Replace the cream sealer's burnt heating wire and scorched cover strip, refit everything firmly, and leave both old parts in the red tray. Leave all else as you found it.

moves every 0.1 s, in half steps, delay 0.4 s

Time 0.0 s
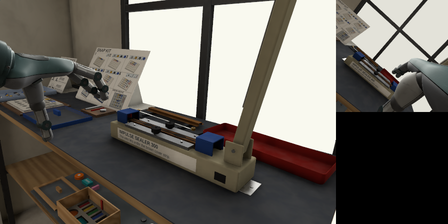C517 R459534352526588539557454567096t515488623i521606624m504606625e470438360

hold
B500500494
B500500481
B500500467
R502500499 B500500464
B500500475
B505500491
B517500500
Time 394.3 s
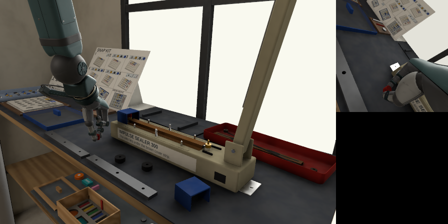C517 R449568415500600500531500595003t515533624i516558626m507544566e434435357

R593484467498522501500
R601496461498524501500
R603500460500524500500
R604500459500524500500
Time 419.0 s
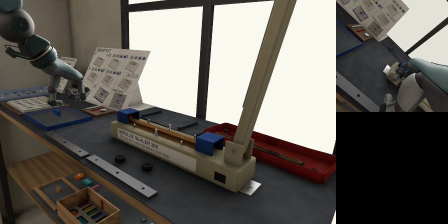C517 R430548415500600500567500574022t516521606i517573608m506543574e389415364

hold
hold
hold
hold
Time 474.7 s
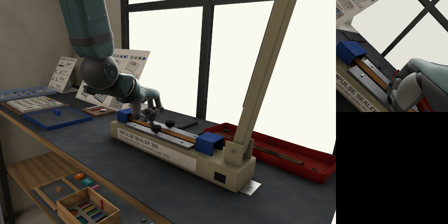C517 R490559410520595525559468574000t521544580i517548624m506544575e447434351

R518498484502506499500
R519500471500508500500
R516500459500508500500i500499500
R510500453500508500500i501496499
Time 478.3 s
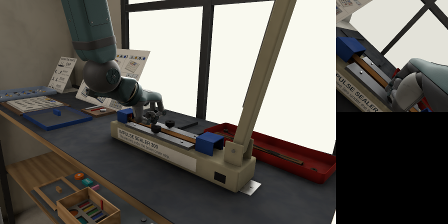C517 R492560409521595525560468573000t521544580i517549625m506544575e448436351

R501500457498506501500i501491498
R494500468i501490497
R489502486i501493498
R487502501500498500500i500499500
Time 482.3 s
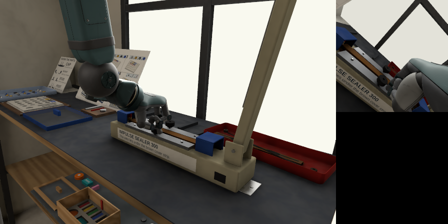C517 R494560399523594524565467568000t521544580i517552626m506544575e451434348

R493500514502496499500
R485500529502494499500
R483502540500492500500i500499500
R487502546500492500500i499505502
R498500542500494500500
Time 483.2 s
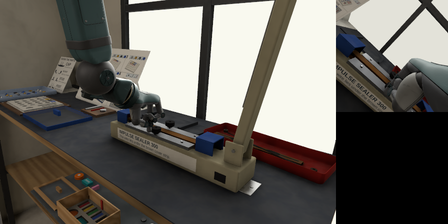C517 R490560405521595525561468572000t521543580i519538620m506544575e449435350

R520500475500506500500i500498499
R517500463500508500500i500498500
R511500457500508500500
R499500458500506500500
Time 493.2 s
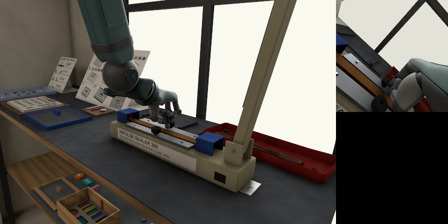C517 R501560413522595524563467571000t521544580i519540621m506544575e452438351

R514500500i498509503
R516500485500504500500i499506502
R516500473500506500500i500501500
R516500461500508500500
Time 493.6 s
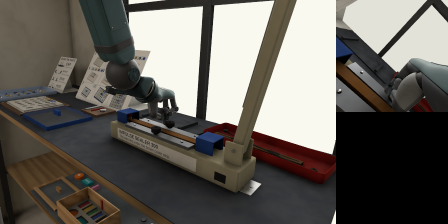C517 R500560420521595525560467573000t521544580i518542622m506544575e451440354

R511500455500508500500i500497499
R502498458i501493498
R495498470i501492498
R490500485i501492498
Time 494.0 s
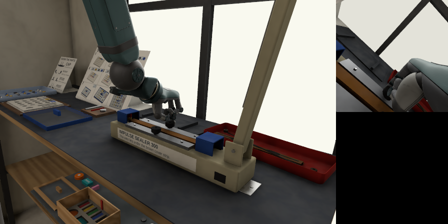C517 R504560417522594525563467571000t521544580i516557627m506544575e452440353

R488500500i501495499
R484500515500496500500i500498499
R482500528500494500500
R483500540500492500500i500501500
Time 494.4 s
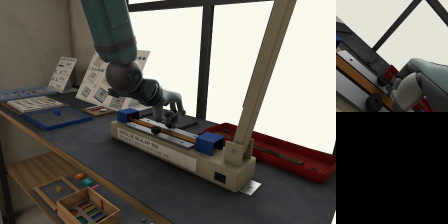C517 R504560410523594524565467569000t521544580i517551625m506544575e453438350

R488502548500492500500
R498502542i498509504
R506500532500496500500i498512505
R513498516500500500500i498512505
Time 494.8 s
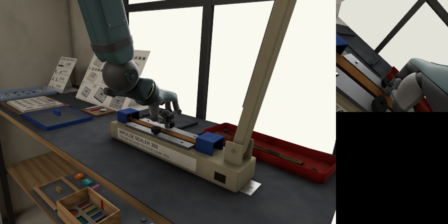C517 R501560413522595525563467571000t521544580i519539621m506544575e452438351

R516500502i498509504
R516500485500504500500i499506502
R518500472500506500500i500501500
R516500461500508500500i501497499
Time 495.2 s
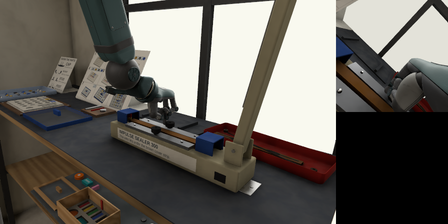C517 R500560420521595525560468573000t521544580i518544623m506544575e451440354

R512500456500508500500i501494498
R503500460i501491498
R495498470500504500500i501491497
R489498486500500500500i501492498
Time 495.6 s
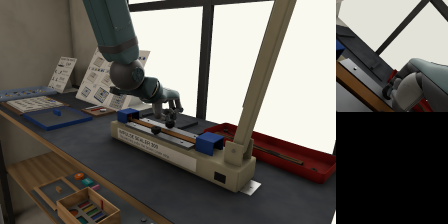C517 R504560417522595524563468571000t521544580i516557627m506544575e452440353

R487500501i500497499
R484502515500496500500i500498500
R481500526500494500500i500499500
R483500540500492500500
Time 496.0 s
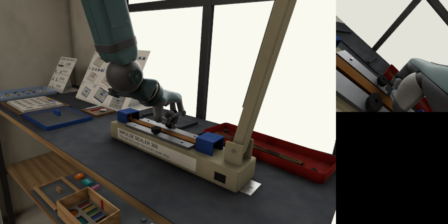C517 R504560410522595524565468568000t521544580i517549625m506544575e453438350

R488500548500492500500i499505502
R501500542i498510504
R509498532502496499500i498512505
R514500517502500499500i498512504
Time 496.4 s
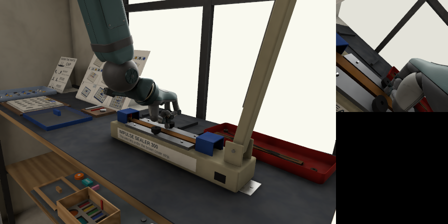C517 R501560413521595524563468571000t521544580i519540622m506544575e452438351

R516500502500502500500i499508503
R516500485500504500500i500502501
R518498472500506500500i500497499
R514500463500506500500i500497499
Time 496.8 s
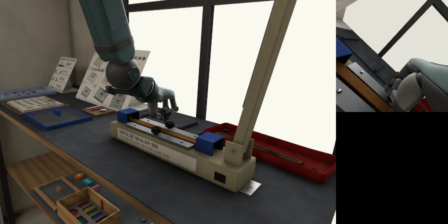C517 R500560420521595525560467573000t521544580i517547624m506544575e451440354

R511500457500506500500i500495499
R503500460500506500500i501492498
R497498469i501491498
R495500482i501492498
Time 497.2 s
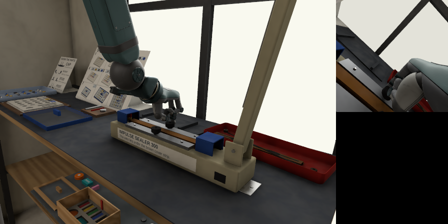C517 R504560417522595524563467571000t521544580i516556627m506544575e452440353

hold
Ri500499500
hold
hold
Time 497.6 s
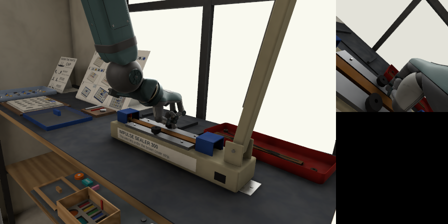C517 R505560410522595524565467569000t521544580i517550625m506544575e453438350

R494500502
R487500506500498500500
R483500518500496500500
R482500528500494500500
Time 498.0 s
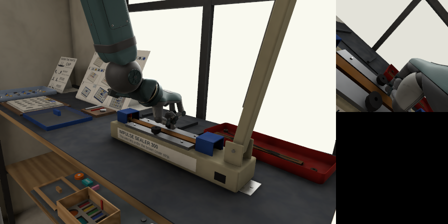C517 R505560410523595524565467569000t521544580i517548624m506544575e453438350

R483500540500492500500i500502501
R488500548500492500500i499507503
R499500543
R509498532i498514505
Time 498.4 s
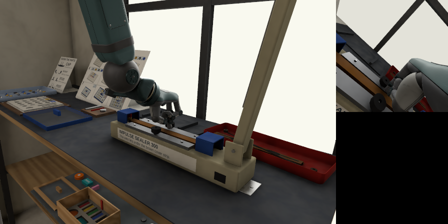C517 R502560411522595524564468570000t521544580i518543623m506544575e452438351

R516498518i498511504
R518500505
R520500490500504500500i499502501
R521500477500506500500i500499500
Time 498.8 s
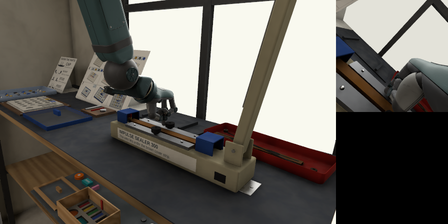C517 R500560419520595525561468573000t521544580i518544623m506544575e451439354

R518498465500506500500i500497499
R510500456500506500500
R500500455500506500500
R490500462i501494498
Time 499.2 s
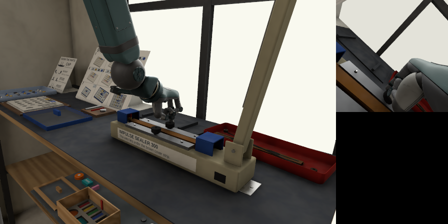C517 R504560419521595524562468572000t521544580i517552626m506544575e452440354

R483500478i501494498
R480500494500498500500i500499500
R479500511500494500500
R480500525500494500500i500502501
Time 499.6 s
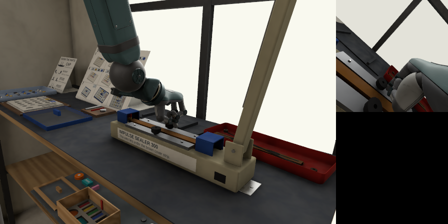C517 R505560411522595524565468569000t521544580i517549625m506544575e453439351

R485500536500492500500i500502501
R490500544500492500500
R499500546i499505502
R510500541i498508503
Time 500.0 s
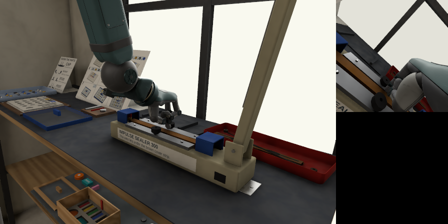C517 R501560411522595524563467570000t521544580i518546624m506544575e452438351

R519500526i498510504
R522498508i498508503
R521498489500504500500i499503501
R520500475500506500500i500501500
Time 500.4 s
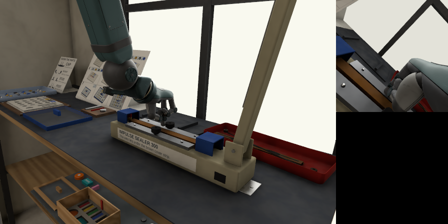C517 R499560419521595525560468573000t521544580i518542622m506544575e451439354

R517500463500508500500i500499500
R510500456500508500500
R501500457i501492498
R491500463500504500500
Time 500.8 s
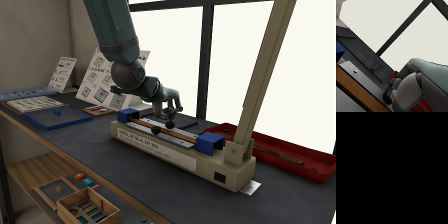C517 R504560419521595524562468572000t521544580i517550625m506544575e452440354

R484500479500500500500
R481500493i500499500
R479500511500496500500i500501501
R480500525500494500500i500502501
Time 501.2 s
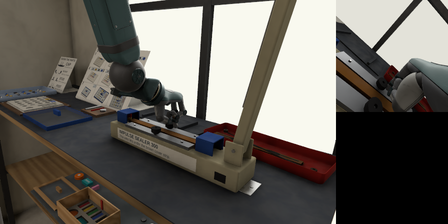C517 R505560411522595524565468569000t521544580i517549625m506544575e453439351

R482500535500492500500
R490500544500492500500
R500500545500494500500i499505502
R510500538i498508503
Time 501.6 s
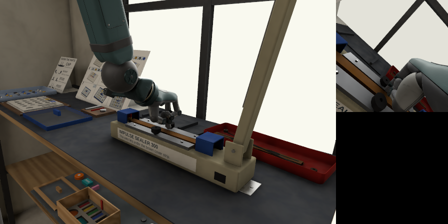C517 R501560411522595524564467570000t521544580i518545624m506544575e452438351

R519498526i498509504
R522498508500502500500i498508503
R521500489500504500500i499503501
R520500475502506499500i500500501
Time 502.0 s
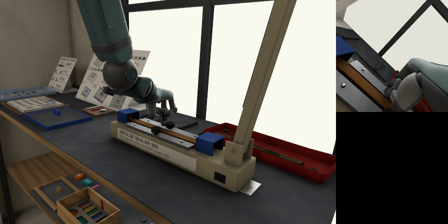C517 R499560419521595525560468573000t521544580i518542622m506544575e451439354

R515500464502506499500i500498499
R510500456500508500500i500497499
R501500457i502491497
R492500462i501491498
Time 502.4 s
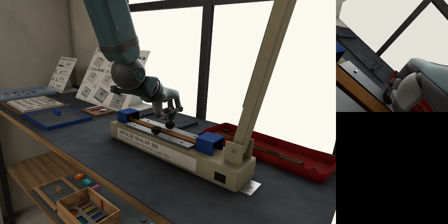C517 R504560419521595524562468572000t521544580i517551625m506544575e452440354

R486500478i501492497
R481500493i500499500
R478500510500496500500i500501500
R478500526500494500500i500501501
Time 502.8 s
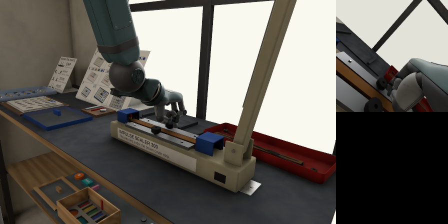C517 R506560412522595524565467569000t521544580i517552626m506544575e453439351

R483500537500492500500i500502501
R489500543500492500500i500502501
R499500543i499507503
R509498540500496500500
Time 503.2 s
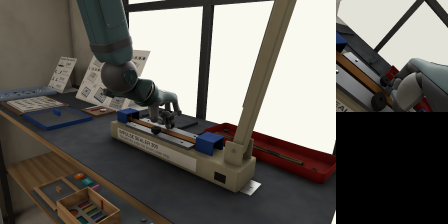C517 R501560411522594524563467570000t521544580i518545624m506544575e452438351

R505498526i498511504
R495498510i498508503
R492490503i499502500
R497482499500500500500i500498499
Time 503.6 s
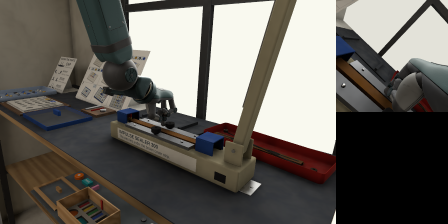C517 R499560419521595525560468573000t521544580i518543623m506544575e451439354

R500478500
R500478500i500502501
Ri500502501
R500496500
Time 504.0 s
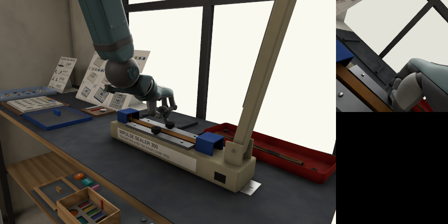C517 R499559421520595525560468574000t521544580i517548625m506544575e450439354

R500500500
hold
R499496498
R498480497
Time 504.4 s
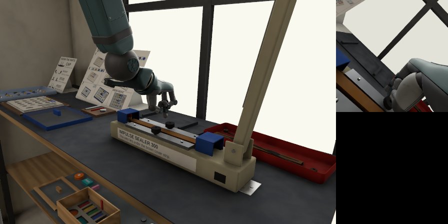C517 R499555421520595525560468574000t521544580i518548625m506544575e449437352

R494460490
R483442470
R472432449500502500500
R466424436
R464424433500504500500
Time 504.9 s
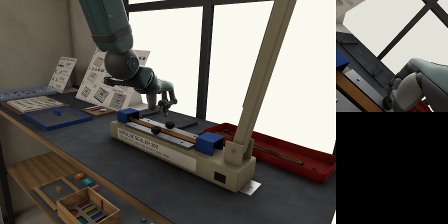C517 R499554421520595525560468574000t521544580i518548625m506544575e448435352

R466426436
R468432442498502501500
R475446454498502501500
R481464467
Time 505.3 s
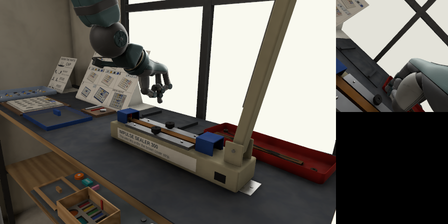C517 R494540412521594525560467573000t521544580i518548625m506544575e440424340

R492482484
R498494494
hold
hold
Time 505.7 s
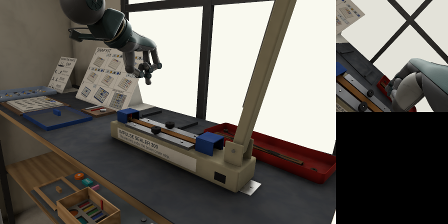C517 R487526399522594525562467571000t521544580i518548625m506544575e427414325

hold
Rt500500508i499509502m500500504
Rt498492529i499528504m499504521
Rt496467543i499542503m498526543
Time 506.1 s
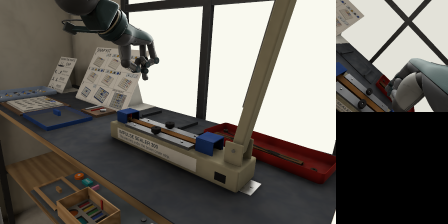C517 R486523397521595524562468571000t521544580i518548625m506544575e425413322

Rt495449534i503546499m498552544
Rt496454516i503532497m499553528
Rt498470501i504521496m500539509
Rt499487498m500519501
hold
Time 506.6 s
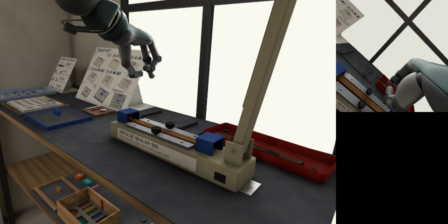C517 R486523397521595524562468571023t518528617i516578629m505555608e425413322

hold
hold
hold
hold
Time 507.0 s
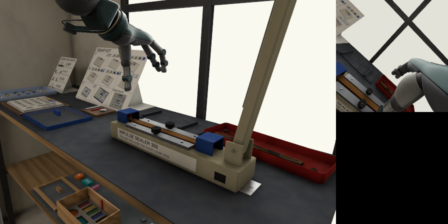C517 R486523397521595524562468571096t515489623i521603625m504604626e425413322

hold
hold
hold
hold
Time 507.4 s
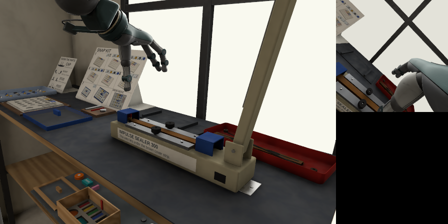C517 R486523397521595524562468571096t515488623i521604625m504606626e425413322

hold
hold
hold
hold
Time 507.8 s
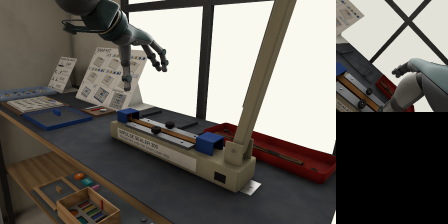C517 R486523397521595524562468571096t515488623i521604625m504606626e425413322

done
